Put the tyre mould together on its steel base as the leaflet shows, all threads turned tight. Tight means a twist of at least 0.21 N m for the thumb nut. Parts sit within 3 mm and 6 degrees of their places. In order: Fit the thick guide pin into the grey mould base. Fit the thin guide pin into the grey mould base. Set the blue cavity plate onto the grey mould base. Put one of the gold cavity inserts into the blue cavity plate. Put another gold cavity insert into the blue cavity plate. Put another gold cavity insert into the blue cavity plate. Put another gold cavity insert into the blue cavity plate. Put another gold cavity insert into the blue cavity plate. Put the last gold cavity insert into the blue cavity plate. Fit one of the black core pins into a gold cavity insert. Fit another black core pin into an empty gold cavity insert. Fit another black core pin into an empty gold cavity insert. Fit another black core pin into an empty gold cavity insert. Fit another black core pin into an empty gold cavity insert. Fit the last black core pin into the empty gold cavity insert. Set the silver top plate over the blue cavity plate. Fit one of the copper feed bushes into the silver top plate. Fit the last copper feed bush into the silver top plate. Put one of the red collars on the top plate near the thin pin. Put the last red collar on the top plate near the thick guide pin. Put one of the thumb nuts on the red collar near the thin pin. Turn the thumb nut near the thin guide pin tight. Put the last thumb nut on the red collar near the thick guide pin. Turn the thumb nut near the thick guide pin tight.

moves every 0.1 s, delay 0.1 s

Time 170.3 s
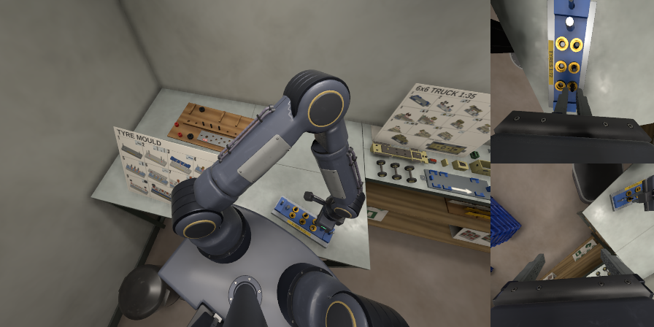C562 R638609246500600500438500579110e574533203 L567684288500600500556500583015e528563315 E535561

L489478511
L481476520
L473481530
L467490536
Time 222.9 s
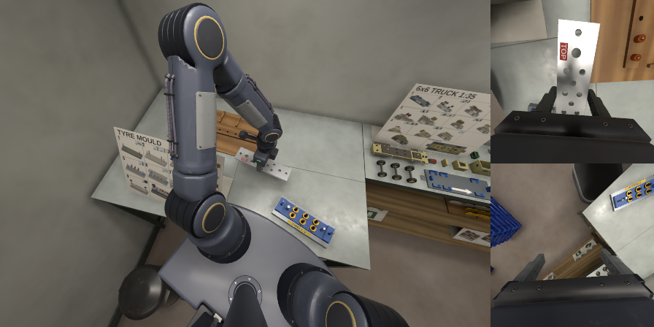C562 R638609246500600500438500579110e574533202 L519674341500600500546500589059e478549335 E535561

L535498457499503500500
L533498457500504500500e535503489
L532499456500504499500
L531499455500503499500
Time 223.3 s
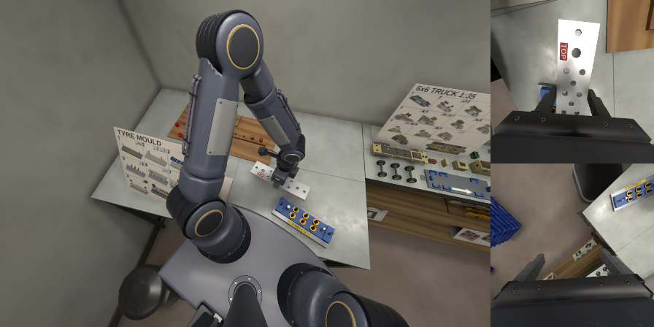C562 R638609246500600500438500579110e574533202 L534674322499600500551500586059e493549331 E535561

L532499454500503500500
L530499455500503500500
L529501457
L524503463500502499500
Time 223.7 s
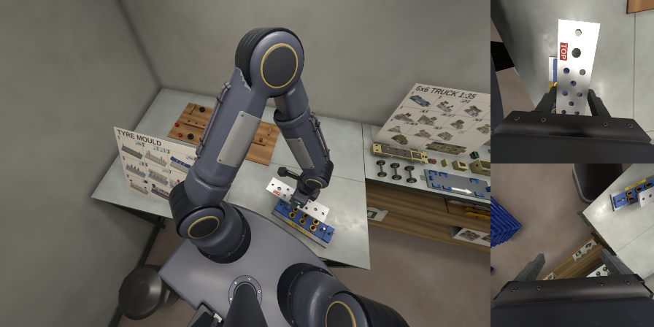C562 R638609246500600500438500579110e574533203 L548674302500600500555500584059e509550322 E535561

L517506474
L509508486
L502505496
hold
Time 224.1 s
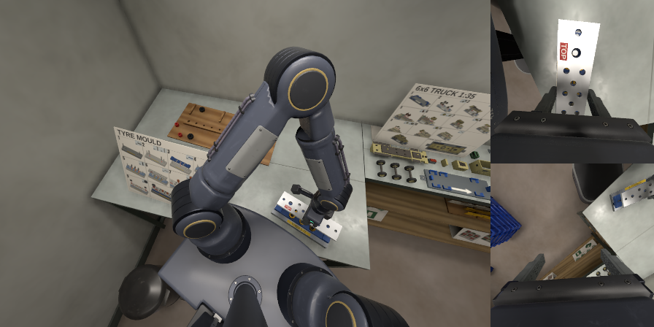C562 R637609246500600500438500579110e574533203 L556677291500600500556500583059e519554315 E535561

hold
L499498499
hold
hold
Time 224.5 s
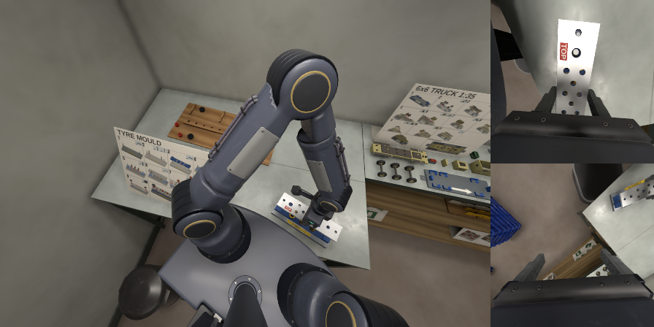C562 R638609246500600500438500579110e574533203 L556678290500600500556500583059e520554315 E535561

hold
hold
hold
hold
L498499501
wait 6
L499499500
L499502500
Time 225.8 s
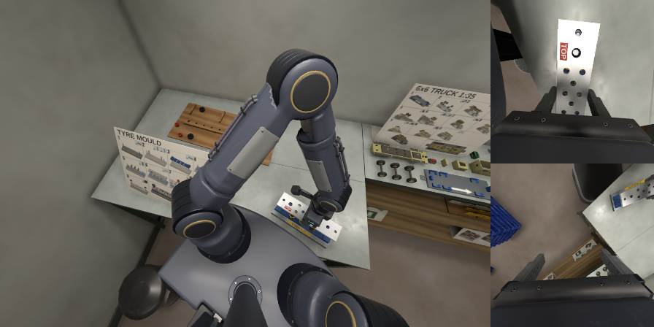C562 R638609246500600500438500579110e574533203 L556678291500600500556500583059e520554315 E535561

L499503500
L499502500
hold
L498500499
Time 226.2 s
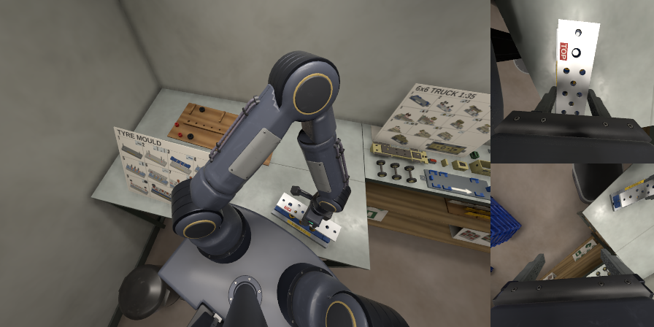C562 R638609246500600500438500579110e574533203 L556679291500600500556500583059e521555315 E535561

L498501499
L499503500
L499504500
L499504500
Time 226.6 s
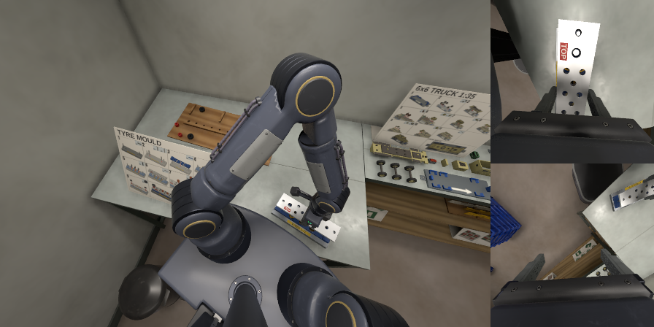C562 R638609246500600500438500579110e574533203 L556681291500600500556500583059e522555314 E535561

L499504500
L499504500
L499504500
L499504500
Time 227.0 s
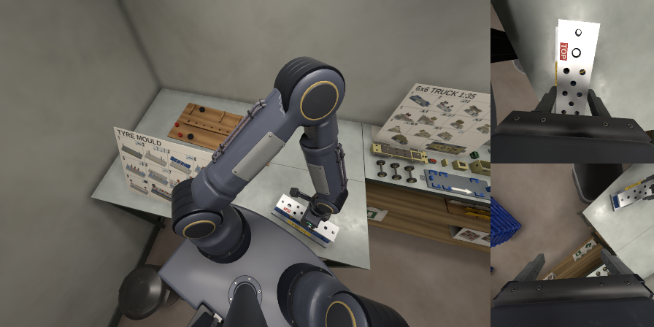C562 R638609246500600500438500579110e574533203 L556683291500600500556500583059e523557314 E535561

L499503500
L498504500
L498504499
L498504499
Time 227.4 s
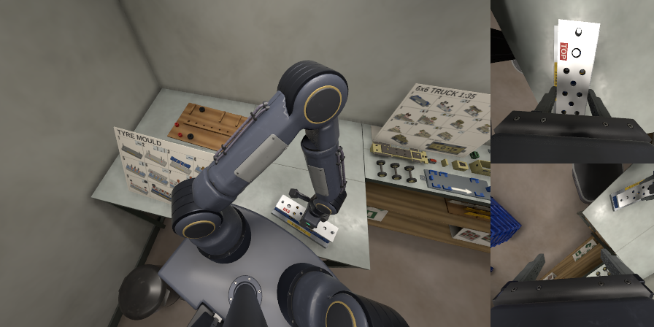C562 R638609246500600500438500579110e574533203 L556686291500600500556500583059e525558313 E535561

L499503500
L499504500
L499504499
L499504499
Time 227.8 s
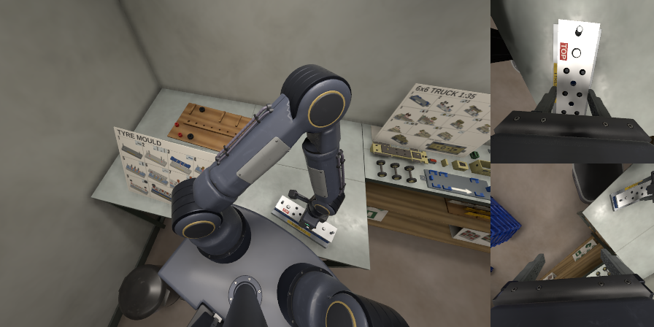C562 R638609246500600500438500579110e574533203 L556688291500600500556500583059e527560313 E535561

L499504500
L499504500
L498502500
L498500500
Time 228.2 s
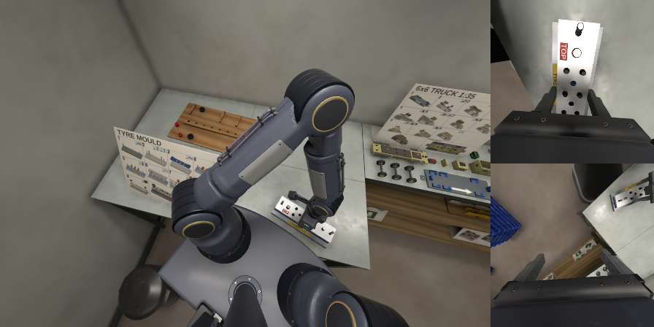C562 R637609246500600500438500579110e574533203 L556690291500600500556500583059e529561312 E535561

hold
hold
L499500500500500500510
L499500500500500500507
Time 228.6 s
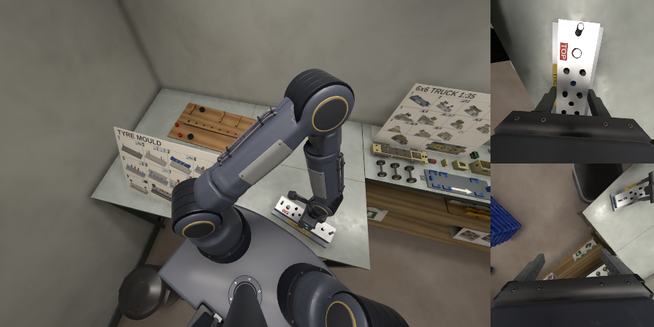C562 R637609246500600500438500579110e574533203 L556690291500600500556500583059e529561312 E535561

hold
hold
L499496499
L499489499
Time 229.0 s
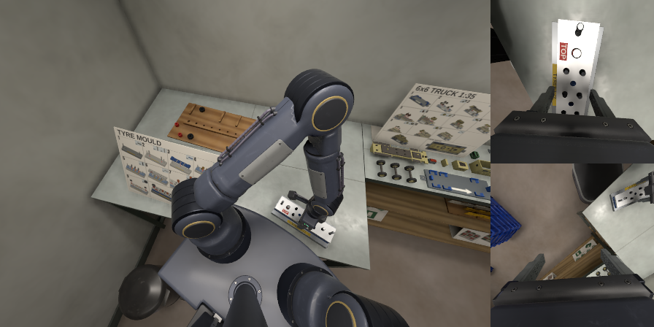C562 R638609246500600500438500579110e574533203 L556690291500600500556500583066e529562312 E535561

L498478501
L497468505
L493467513
L488473526
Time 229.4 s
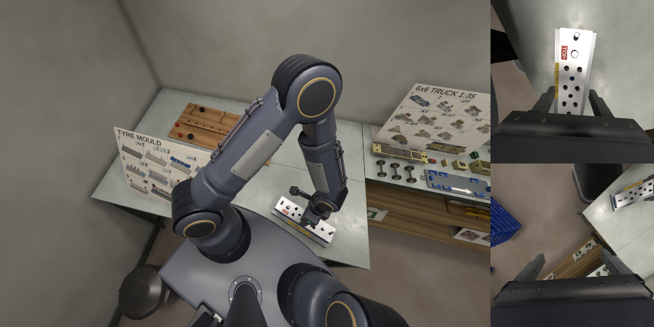C562 R637609246500600500438500579110e574533203 L555680292500600500556500583066e522556315 E535561

L483482539
L480491547
L479497549
L478499550
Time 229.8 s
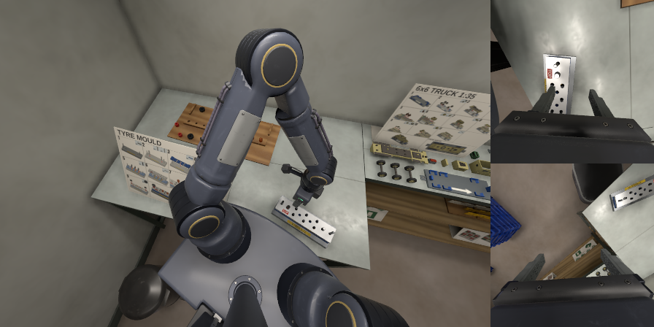C562 R638609246500600500438500579110e574533203 L548674310500600500556500583066e507551325 E535561

L478499552
L478500551
L479500550
L479499550e470509519
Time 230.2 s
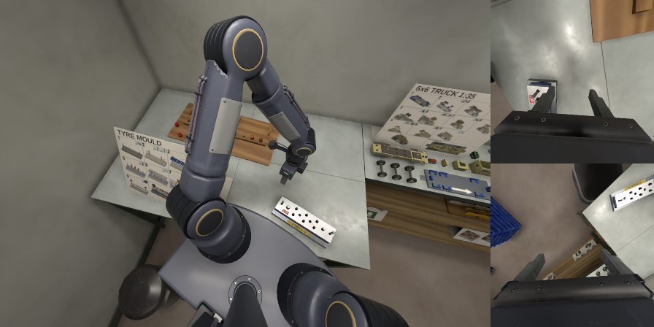C562 R638609246500600500438500579110e574533203 L539674332500600500556500583066e493552335 E535561

L478500551
L478500551500500500500
L480499550
L480499551
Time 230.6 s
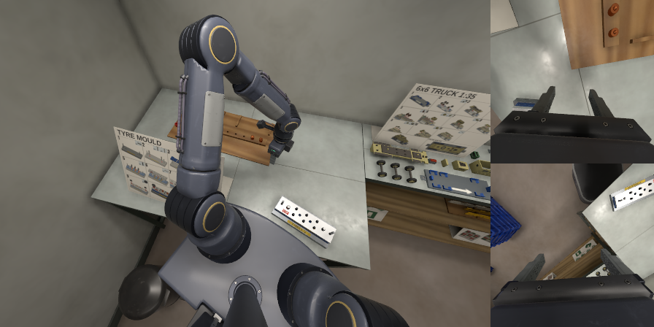C562 R638609246500600500438500579110e574533202 L531674354500600499556500583066e481556342 E535561

L479501550
L479503549
L480509546
L484518538
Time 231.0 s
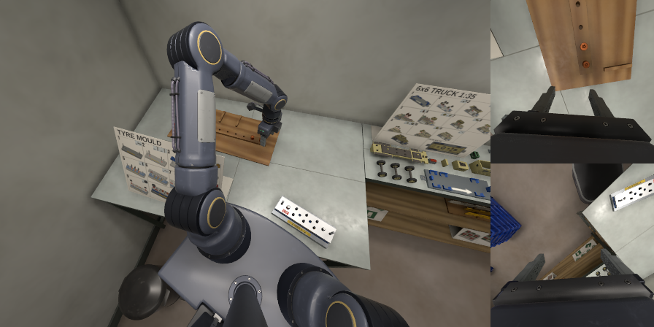C562 R638609246500600500438500579110e574533202 L522675377500600499556500583066e472561348 E535561

L489526526
L493532515
L497531506
L499526501
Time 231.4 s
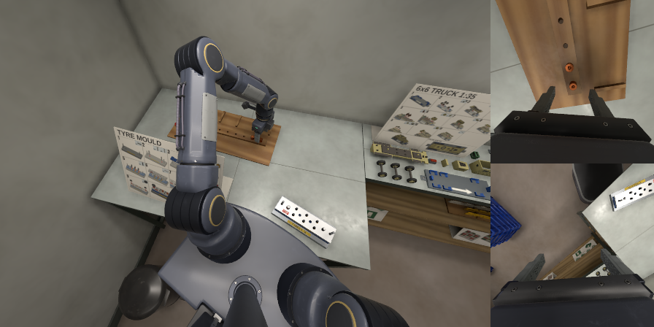C562 R638609246500600500438500579110e574533202 L518687387500600499556501583066e472572354 E535561

L500518499
L500511499
L499506499
hold
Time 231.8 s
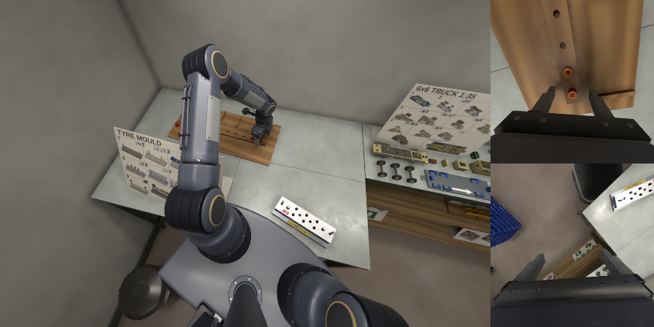C562 R638609246500600500438500579110e574533202 L518694387500600500556500583066e474577357 E535561

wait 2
L500499500
L500499500500500500460
L500499499500500500460
L500499499500500500460
